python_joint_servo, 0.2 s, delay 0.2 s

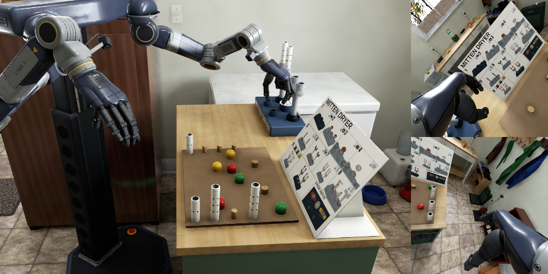R joints 70 79 -47 103 71 -100 19, 464 -362 370, 0 0 -100, 100 0 0, 96, tips 15 -12 123, 21 106 124, 4 106 125, -13 107 122, -28 104 102. L joints 44 67 -59 85 39 -87 36, 605 285 251, 0 0 -100, -97 -23 0, 40, tips 15 -20 124, 24 -75 125, 7 -75 125, -10 -40 66, -21 -39 60. Torso joints 701. Base. Camera 1016 -884 756, -45 75 -48, 86 52 1
right.servo_j([1.229, 1.372, -0.821, 1.792, 1.233, -1.739, 0.328])
right.gripper.move(0.096)
right.move_thumb(0.015, -0.012, 0.123)
right.move_index(0.021, 0.106, 0.124)
right.move_middle(0.004, 0.106, 0.125)
right.move_ring(-0.013, 0.107, 0.122)
right.move_little(-0.028, 0.104, 0.102)
left.servo_j([0.775, 1.178, -1.026, 1.491, 0.675, -1.522, 0.630])
left.gripper.move(0.040)
left.move_thumb(0.015, -0.020, 0.124)
left.move_index(0.024, -0.075, 0.125)
left.move_middle(0.007, -0.075, 0.125)
left.move_ring(-0.010, -0.040, 0.066)
left.move_little(-0.021, -0.039, 0.060)
torso.move(0.701)
base.move(0.000, 0.000, 0.000)

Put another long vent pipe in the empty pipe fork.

left.servo_j([0.573, 1.171, -1.076, 1.401, 0.661, -1.424, 0.649])
left.move_little(-0.021, -0.040, 0.059)
